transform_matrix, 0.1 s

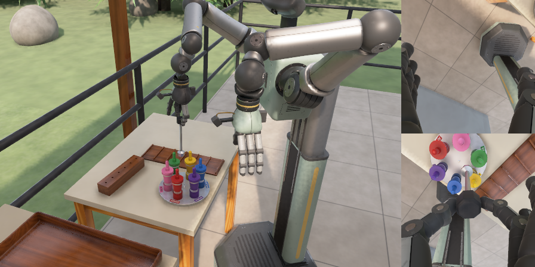R 459 19 333, 2 -2 -100, 26 -96 2, 24, tips 0 -21 144, 23 78 145, 0 21 146, -23 78 145. L 336 449 437, 0 0 -100, 0 -100 0, 126, tips 0 76 145, 23 -74 147, 0 -74 147, -23 -74 147. Base. Camera 605 1230 974, -16 -85 -50, -98 18 1
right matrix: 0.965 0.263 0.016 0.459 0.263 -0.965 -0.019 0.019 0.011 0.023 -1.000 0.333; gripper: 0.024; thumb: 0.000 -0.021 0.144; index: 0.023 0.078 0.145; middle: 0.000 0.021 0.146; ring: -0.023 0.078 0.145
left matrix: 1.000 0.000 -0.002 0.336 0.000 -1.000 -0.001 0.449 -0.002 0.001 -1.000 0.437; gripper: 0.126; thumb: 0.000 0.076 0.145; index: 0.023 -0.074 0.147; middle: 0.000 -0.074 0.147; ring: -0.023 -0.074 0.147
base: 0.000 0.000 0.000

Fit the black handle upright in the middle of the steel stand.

right matrix: 0.945 0.325 0.021 0.457 0.326 -0.945 -0.015 0.043 0.015 0.021 -1.000 0.314; gripper: 0.010; thumb: 0.000 0.003 0.133; index: 0.023 0.077 0.146; middle: 0.000 -0.016 0.127; ring: -0.023 0.077 0.145
left matrix: 1.000 0.000 -0.003 0.336 0.000 -1.000 -0.002 0.449 -0.003 0.002 -1.000 0.437
base: 0.000 0.000 -0.001
